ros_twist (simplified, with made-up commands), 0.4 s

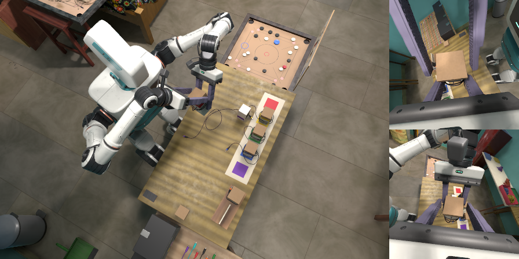R 374 110 459, 23 66 -71, 95 -1 30, 79. L 395 122 389, 26 -50 -83, -96 0 -30, 52. Base. Camera 719 -214 1416, -26 20 -95, 77 64 -7

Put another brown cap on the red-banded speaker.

right_twist: {linear: {x: -0.003, y: -0.006, z: 0.012}, angular: {x: -0.01, y: 0.01, z: -0.02}}
right_gripper: {position: 0.080}
left_twist: {linear: {x: 0.000, y: 0.000, z: 0.000}, angular: {x: 0.00, y: 0.00, z: 0.00}}
left_gripper: {position: 0.043}
cmd_vel: {linear: {x: 0.000, y: 0.000}, angular: {z: 0.000}}
